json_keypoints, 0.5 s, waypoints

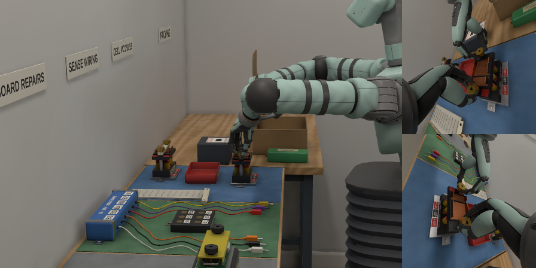R 545 -14 101, -1 -1 -100, 41 91 -2, 15, tips 21 27 103, 20 56 105, 4 53 104. L 516 91 102, -1 0 -100, -87 49 1, 16, tips 7 -27 103, 20 -56 105, 5 -55 104. Base. Camera -158 1972 588, 39 -90 -21, -92 -39 -2
{"right": {"points": [545.4, -12.7, 221.3, 537.5, -30.3, 101.6, 551.6, 1.5, 101.0], "thumb": [20.9, 27.1, 103.1], "index": [19.7, 56.0, 105.0], "middle": [4.5, 53.0, 103.9]}, "left": {"points": [517.2, 90.9, 222.2, 500.2, 99.7, 102.4, 531.8, 81.8, 102.1], "thumb": [7.3, -26.8, 102.9], "index": [20.4, -56.1, 104.9], "middle": [5.3, -55.2, 104.0]}, "base": [0.0, 0.0, 0.000]}

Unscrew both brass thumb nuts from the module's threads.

{"right": {"points": [544.8, -12.4, 222.4, 552.8, -28.5, 102.4, 535.9, 2.7, 102.3], "thumb": [20.5, 26.0, 102.9], "index": [19.8, 56.6, 104.8], "middle": [4.4, 54.3, 103.6]}, "left": {"points": [516.8, 88.9, 223.2, 499.5, 81.5, 103.2, 534.2, 96.0, 103.2], "thumb": [7.5, -25.3, 102.9], "index": [20.9, -56.9, 105.0], "middle": [5.2, -56.2, 103.7]}, "base": [0.2, 0.3, 0.000]}
